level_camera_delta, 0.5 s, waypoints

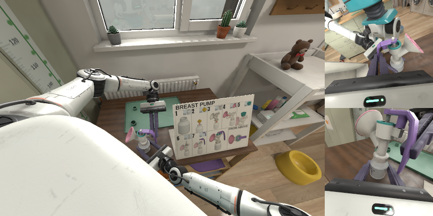R -104 599 299, -65 36 67, 72 0 70, 59. L -37 502 301, 8 49 -87, -98 19 2, 7. Base. Head 38 46. Camera 630, 0 72 70, 100 0 0

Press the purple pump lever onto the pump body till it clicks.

R500501500500500500490 L500511500500500500493 B500500500
